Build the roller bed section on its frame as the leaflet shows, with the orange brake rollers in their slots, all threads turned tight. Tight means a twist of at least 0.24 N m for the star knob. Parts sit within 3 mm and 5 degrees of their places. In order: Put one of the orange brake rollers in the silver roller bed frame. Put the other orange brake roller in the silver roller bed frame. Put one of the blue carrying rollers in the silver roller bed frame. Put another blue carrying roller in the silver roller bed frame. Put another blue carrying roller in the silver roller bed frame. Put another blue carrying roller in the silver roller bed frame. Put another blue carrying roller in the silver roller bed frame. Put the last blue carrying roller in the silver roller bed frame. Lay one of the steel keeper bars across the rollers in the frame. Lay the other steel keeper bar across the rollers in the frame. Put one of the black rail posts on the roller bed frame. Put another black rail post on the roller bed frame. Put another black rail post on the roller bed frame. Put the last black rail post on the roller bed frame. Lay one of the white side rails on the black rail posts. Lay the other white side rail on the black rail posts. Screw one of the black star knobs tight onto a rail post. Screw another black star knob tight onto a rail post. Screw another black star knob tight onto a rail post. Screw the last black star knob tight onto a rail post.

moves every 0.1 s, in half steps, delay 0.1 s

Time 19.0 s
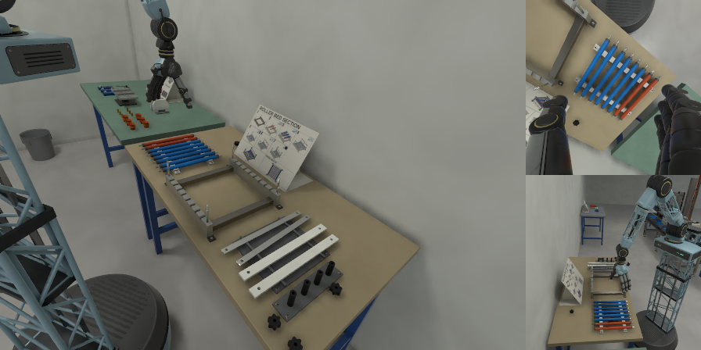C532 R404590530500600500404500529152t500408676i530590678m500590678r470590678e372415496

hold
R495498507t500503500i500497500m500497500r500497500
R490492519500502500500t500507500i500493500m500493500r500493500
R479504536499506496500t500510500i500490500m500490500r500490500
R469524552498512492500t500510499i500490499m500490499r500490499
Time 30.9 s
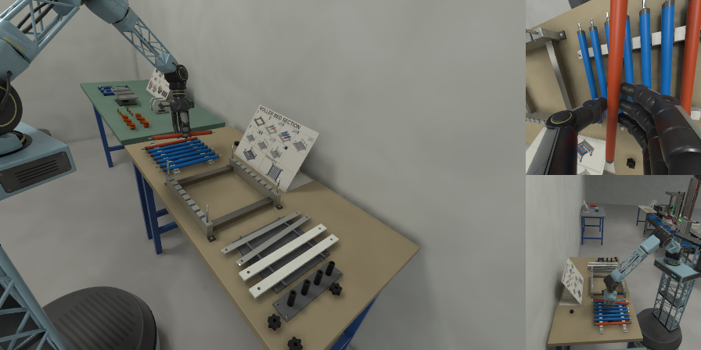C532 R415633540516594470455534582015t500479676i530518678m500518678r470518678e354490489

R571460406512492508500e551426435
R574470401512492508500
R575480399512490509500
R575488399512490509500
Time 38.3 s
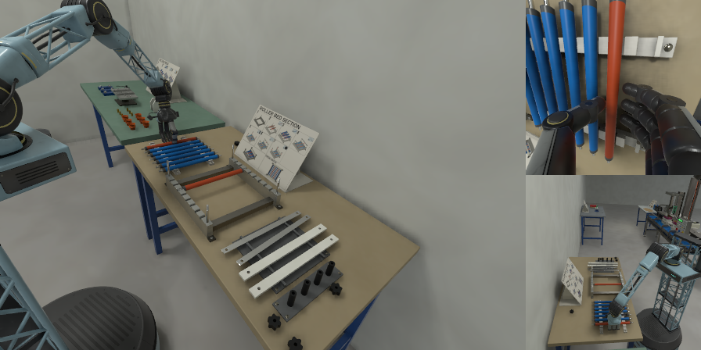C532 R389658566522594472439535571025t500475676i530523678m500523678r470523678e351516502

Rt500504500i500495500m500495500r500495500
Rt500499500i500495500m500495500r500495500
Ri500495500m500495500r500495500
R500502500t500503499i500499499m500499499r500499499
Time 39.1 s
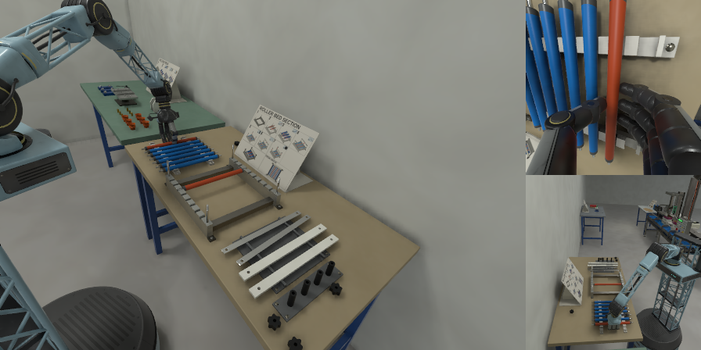C532 R389659565522594472439535571016t500478675i530517678m500518678r470517678e351516502

R500490500i500493497r500493497
R500474500m500493497
R506450492
R514428480
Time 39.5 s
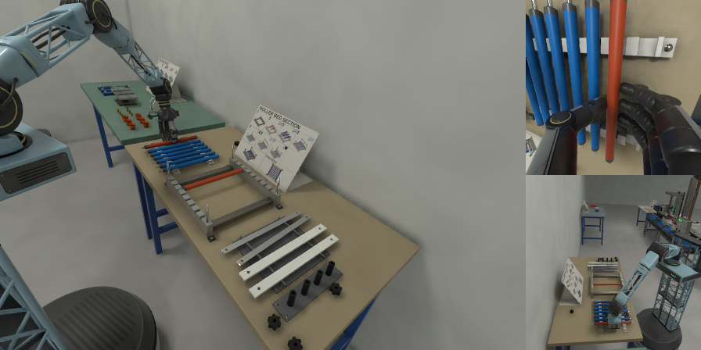C532 R389656565522594473439535571016t500479675i530518678m500518678r470518678e351515501

R533412464
R550412441500500502500
R566422421502500502500
R576434409502500502500e531412446
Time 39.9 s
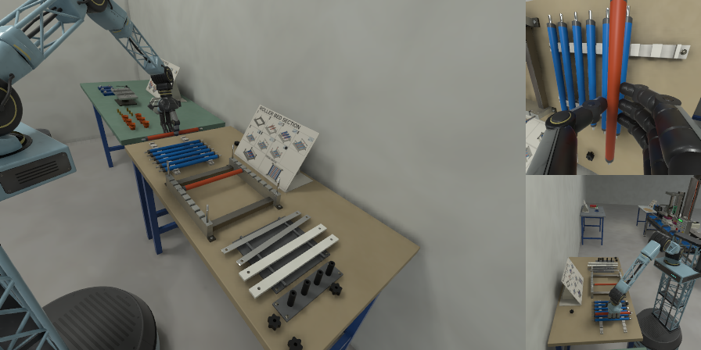C532 R397639556522594474439534571016t500479675i530518678m500518678r470518678e353499494

R579446404503502503500e535422447
R580458402503502503500
R585466398503500505500
R585472398505500505500
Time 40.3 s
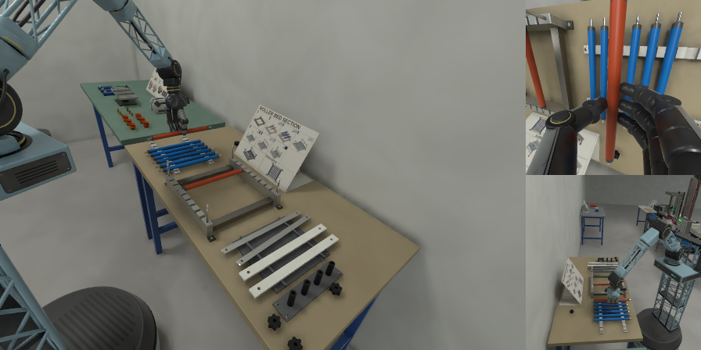C532 R413629537520595477438531573016t500479675i530518678m500518678r470518678e361482483

R585476398506500507500
R583482397506500507500
R585486394508500506500
R586490394508500508500
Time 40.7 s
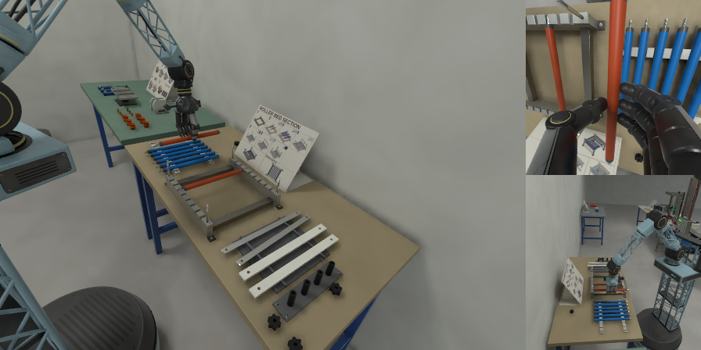C532 R433624513515597482437523574016t500479675i530518678m500518678r470518677e377468466

R585492396508502508500
R582496401508502508500e563480443
R577500406510500508500e559486445
R574504411510500508500e567490442
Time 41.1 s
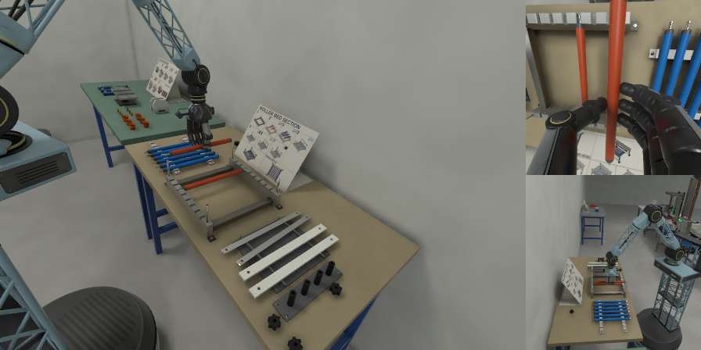C532 R450624493509599489436514575016t500479675i530518678m500518677r470518677e391464454

R574506411508500506500e572496436
R572512412508500506500e572502436
R570516412508500506500e570506439
R570520412508500506500e569512445
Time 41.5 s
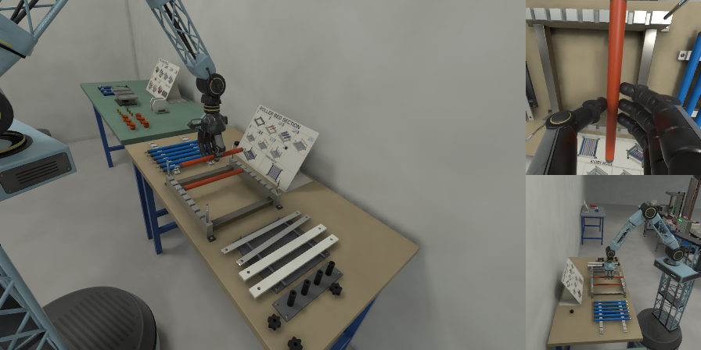C532 R463626477504600494435507576016t500479675i530518678m500518677r470518677e402463444

R574528411508500506500
R567538417505502505500
R556544430505502503500
R539544454
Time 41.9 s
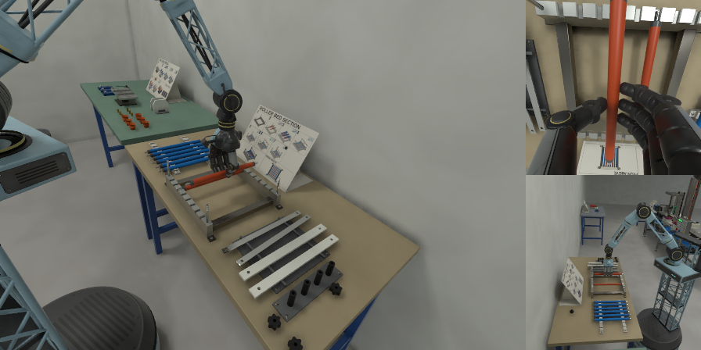C532 R478633459500600498435501576015t500479675i530518678m500518677r470518677e418467432

R524542472
R509536488
R503526495500500500500
R500514500
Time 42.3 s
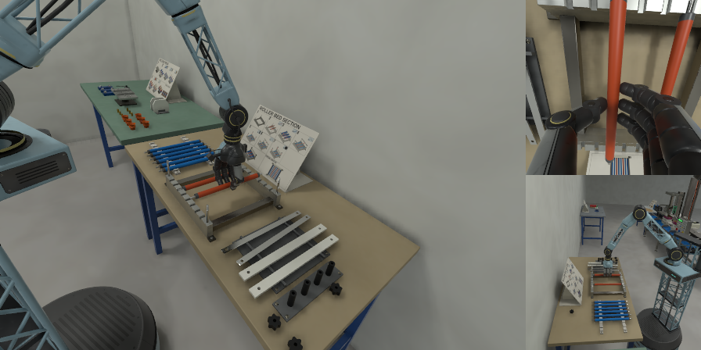C532 R482642454499600499436500576015t500479675i530518678m500518677r470518677e428474429

hold
hold
R500498500
hold
hold
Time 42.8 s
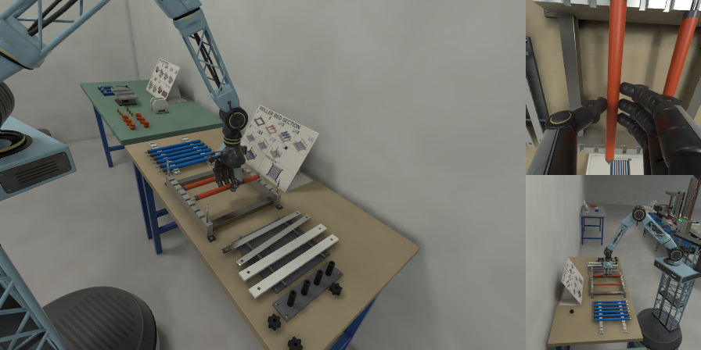C532 R482643454499600499436500576015t500479675i530518678m500518677r470518677e428475429

R500510502500498500500
R500520502
R502528502
R502528502t500510496i500494498m500495499r500495499
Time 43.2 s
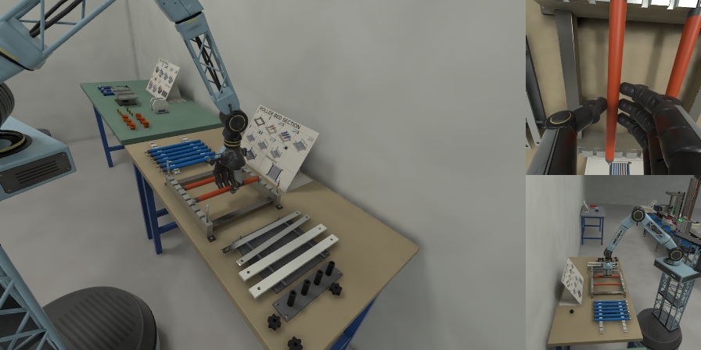C532 R482646455499600499435500576015t500479675i530518678m500518677r470518677e429476430

R500524500t500503499i500498500m500498500r500498500
R500516500t500499500i500501500m500501500r500501500
R500506500
Ri500501499m500501499r500501499
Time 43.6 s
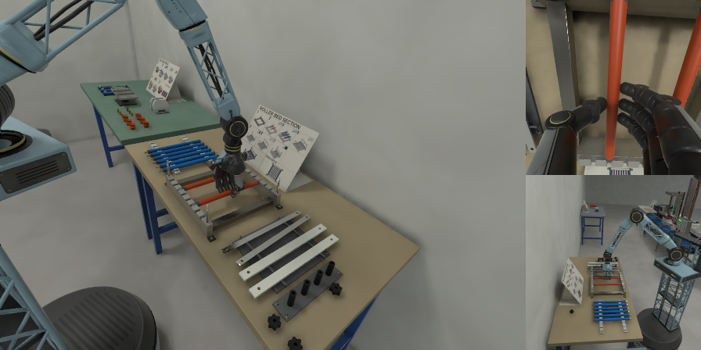C532 R483650455499600499435500576018t500477676i530519678m500519678r470519678e432480431

Rt500499500r500501500
Ri500501500m500501500r500501500
hold
hold
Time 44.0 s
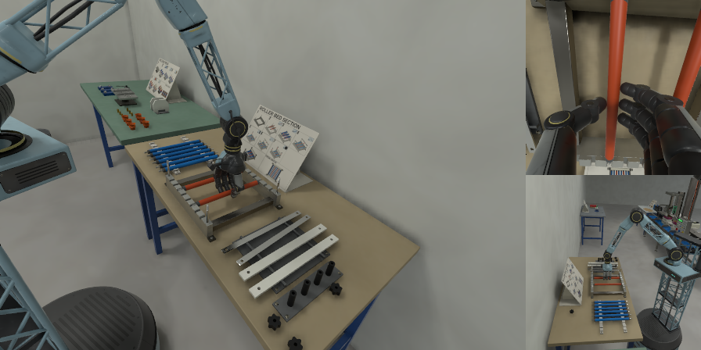C532 R483650455499600499435500576020t500476676i530520678m500520678r470520678e432480431

R500486500
R498468502t500499500i500502500m500502500r500502500
R492448510t500498500i500503500m500503500r500503500
R482440521i500503500m500503500r500503500e454458506
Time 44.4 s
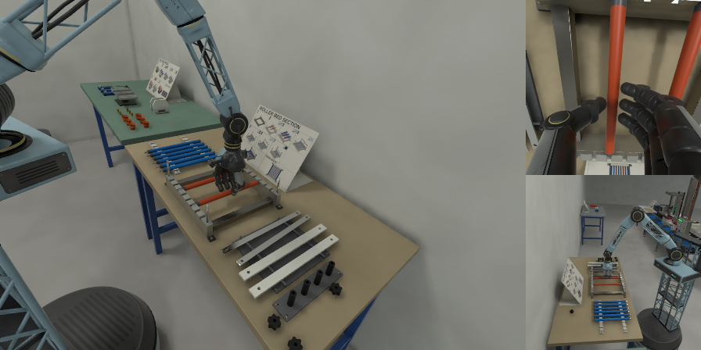C532 R482646455499600499435500576021t500476676i530521678m500521678r470521678e431478430

R465442545498500498500e439460530
R444452568495500497500e431464547
R430464588492500494500i500501500m500501500r500501500e435472548
R423474596490500492500e444480542
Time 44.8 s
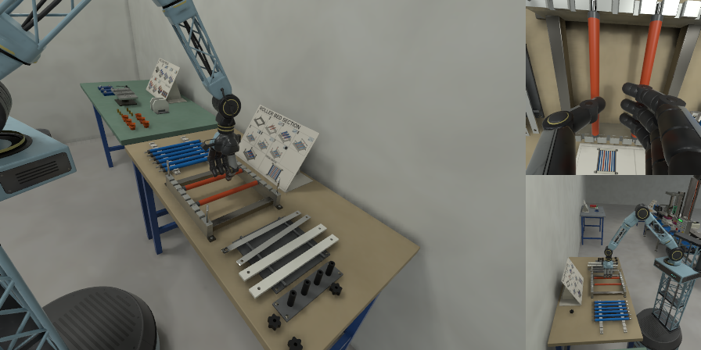C532 R474635465501600498435503576025t500474676i530523678m500523678r470523678e419470434

R420482598490500492500e454488539
R416488599490500492500e462496540
R418494599490500492500e470504540
R422498598490500492500e463512552
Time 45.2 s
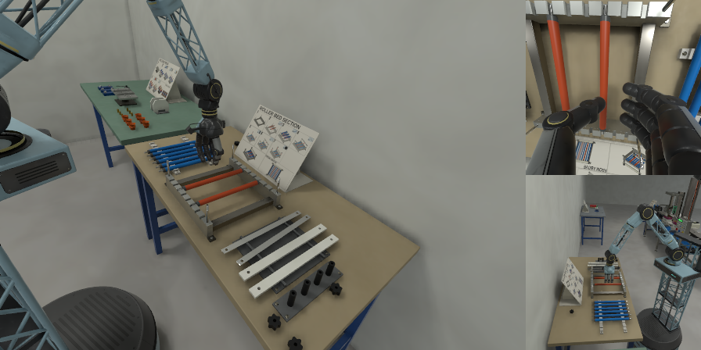C532 R457631485508599491435512575026t500474676i530524678m500524678r470523678e409467443

R422500598490500492500e448516569
R417502601490500492500e436520578
R414504600490500490500e434526579
R418508599490500492500e435532576
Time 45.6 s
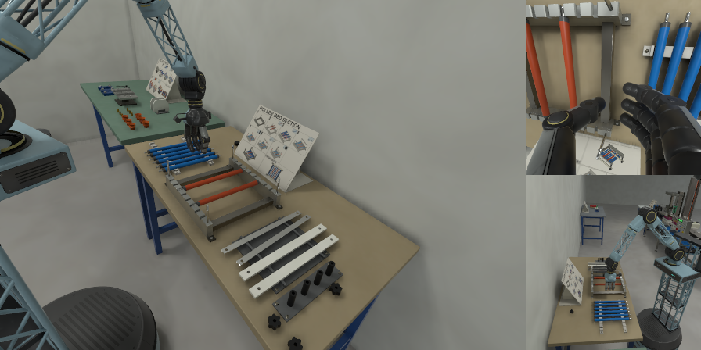C532 R440632506514598483436521574026t500474676i530524678m500524678r470524678e399470456

R420508598492500492500e439536574
R418512599492500494500e442540569
R418514599492500494500
R420516598495500495500
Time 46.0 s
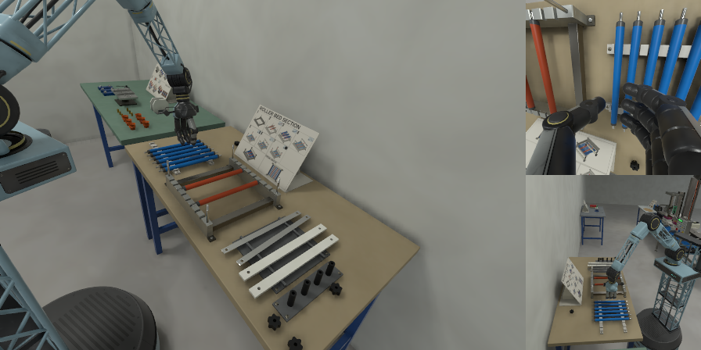C532 R423633526519596477438530573026t500474676i530524678m500524678r470524678e386477471

R420518598497500495500
R420520596497500497500
R421524594498500498500
R428528588498500498500
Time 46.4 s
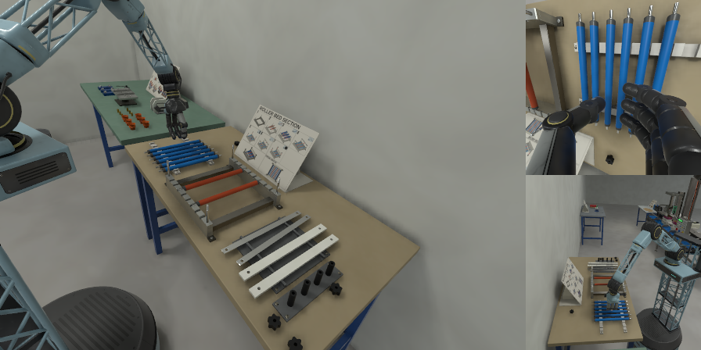C532 R406637546522594474439534572026t500474676i530524678m500524678r470524678e375488484

R441528573
R453528556
R471530535
R484532518
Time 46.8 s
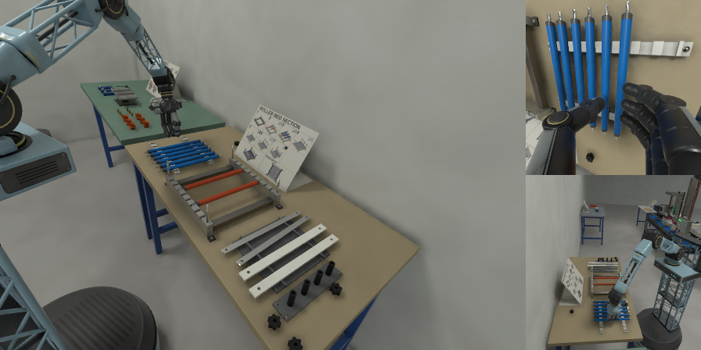C532 R394644561522594472439535571026t500474676i530524678m500524678r470524678e368502494

R495528505
R502518500
R503510497
hold
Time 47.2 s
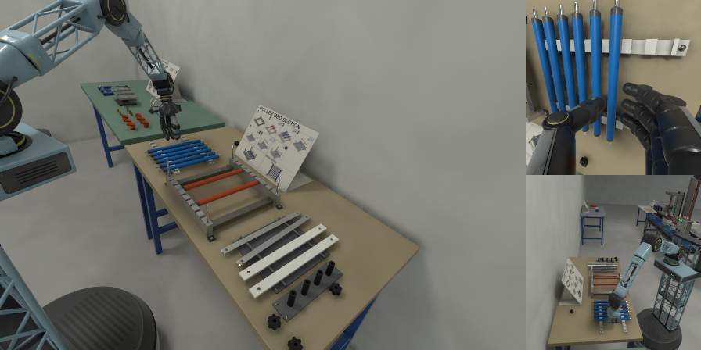C532 R394648561522594473439535571026t500474676i530524678m500524678r470524678e367505495

hold
hold
hold
R503512493
R504528489
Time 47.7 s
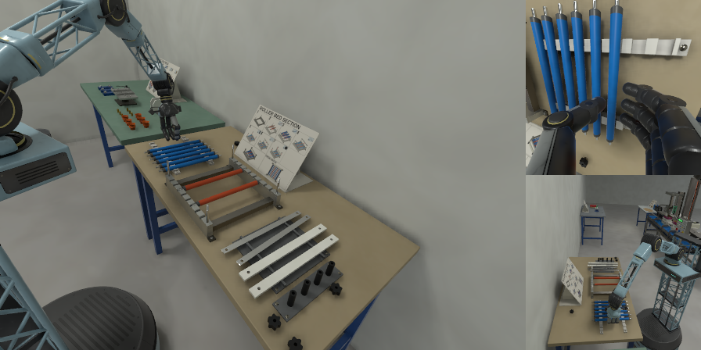C532 R394649561522594473439535571026t500474676i530524678m500524678r470524678e367505495

R507540486
R508540488
R506532488
R504522491t500502500i500498500m500499500r500499500
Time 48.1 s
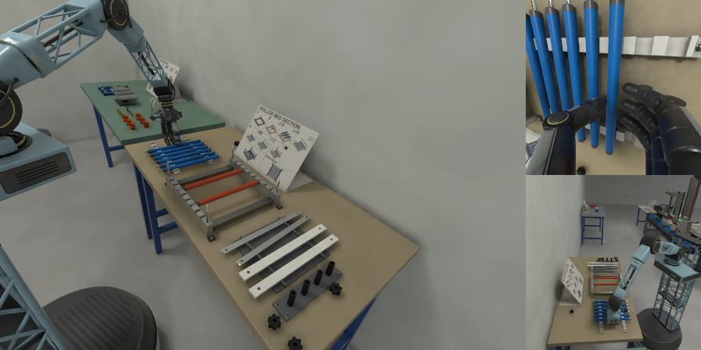C532 R395656559522594473439535571026t500474676i530524678m500524678r470524678e368509497

R503510497t500505500i500495500m500496500r500496500
R502504500
R500502500t500505500i500495500m500496500r500496500
Rt500499500i500495500m500496500r500496500
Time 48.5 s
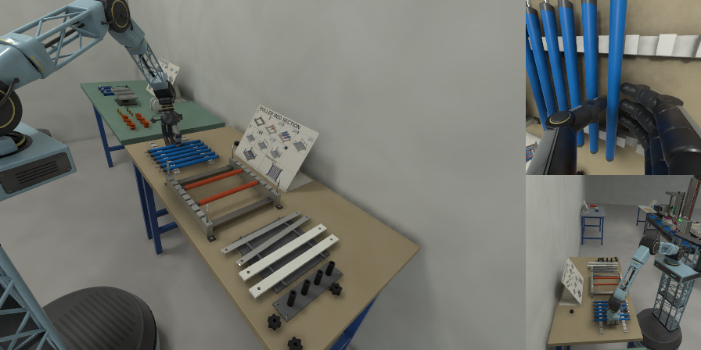C532 R396659558522594473439535571019t500478676i530519678m500520678r470520678e369510497

Ri500499500m500496500r500496500
Ri500501500m500496500r500501500
Rt500501500i500499500m500501500r500501500
Rt500507498i500496499m500499499r500498499
Rt500513496i500493498m500496498r500494498
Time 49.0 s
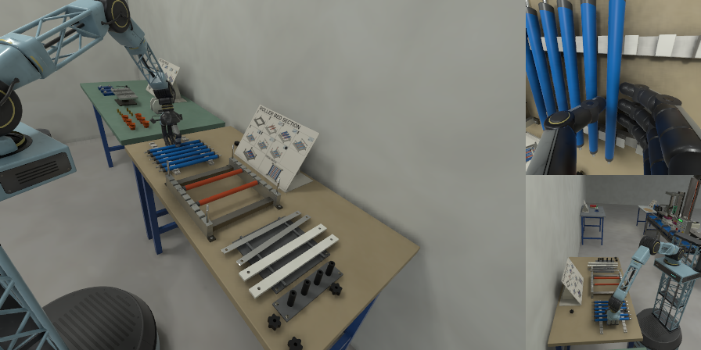C532 R395659558522594473439535571019t500476676i530519678m500518678r470519678e369510497

Rt500516494i500492497m500493497r500492497
R500490500i500492497m500493498r500493498
R502476498
R511456487t500513495i500491497
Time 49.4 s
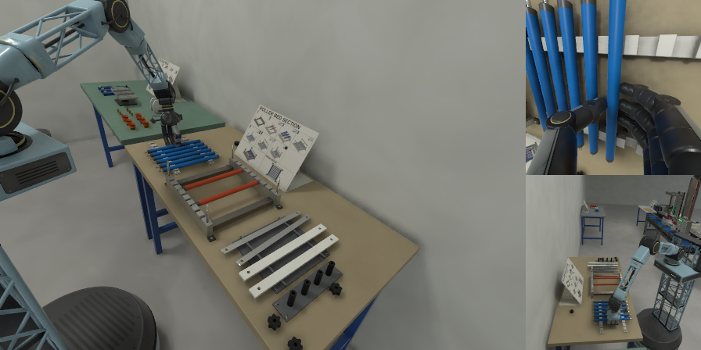C532 R395658558522594473439535571016t500479676i530517678m500518677r470518678e369510497

R528440469r500492497
R545432447502500500500m500492497
R559432427502500502500
R571434414505500505500
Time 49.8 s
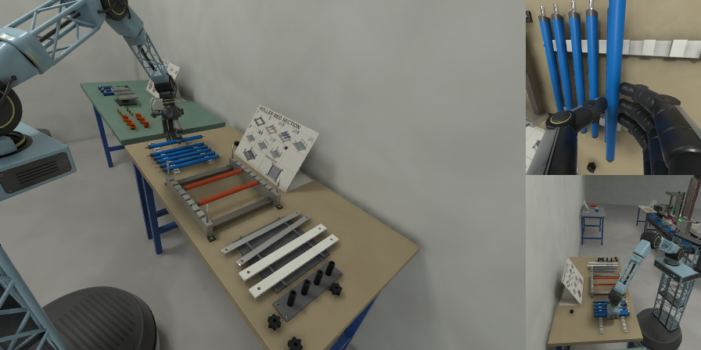C532 R402646550523594474439534572015t500479675i530517678m500518678r470518678e373494488

R576440409508500508500
R579444404510502510500
R578450402513502511500
R576456409513500513500e562434412
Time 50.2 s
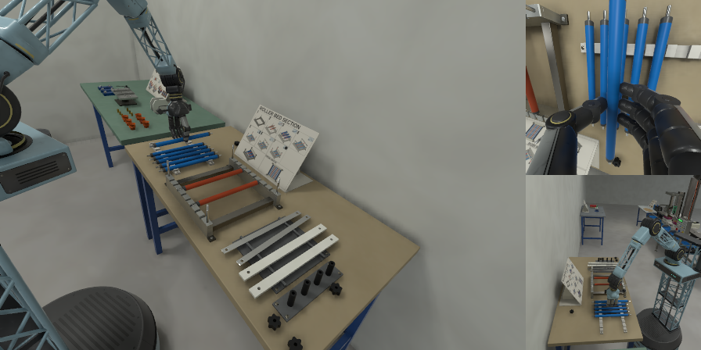C532 R416635534518596480438527573015t500479675i530517678m500518678r470518678e381481476

R571466416513500513500e559448417
R565472424514500515500e561458416
R566474419516500517500e556462415
R576474409521500518500e550462413
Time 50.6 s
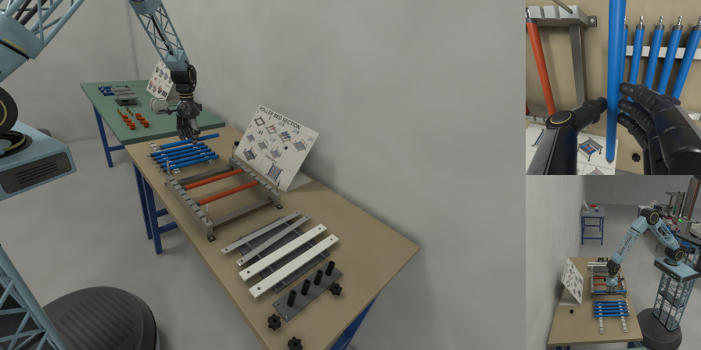C532 R430628516509599490436513575015t500479675i530517678m500518678r470518678e394469458

R580480404523500519500e552470414
R580486404523500519500e558482415
R580496404523500519500e564494420
R579506404521502520500e567506427
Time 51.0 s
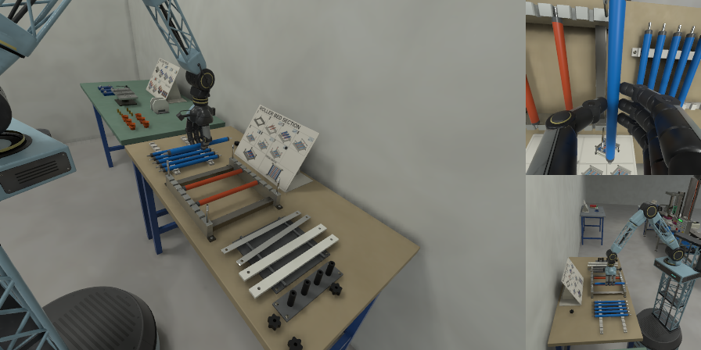C532 R446624498496600505435493576015t500479675i530517678m500517678r470518678e405462440

R576516409521502518500e569518441
R569530418518500516500e566530458
R561540426516500515500e571540459
R550548439513500511500e574544454
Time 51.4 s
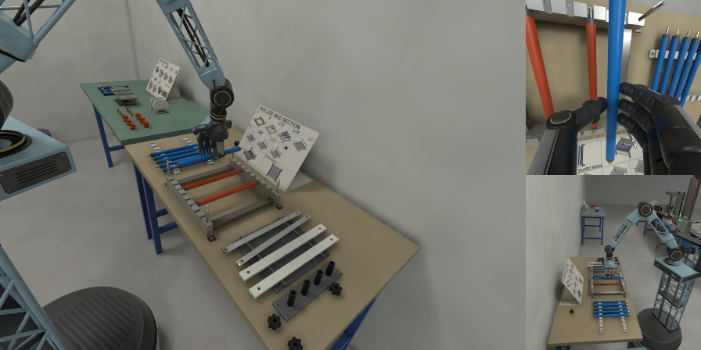C532 R461627480483597520438474574015t500479675i530517678m500517678r470518678e418465428

R541552447510500508500e570546457
R528548463e553540471
R517542478502500502500e536532486
R508530490
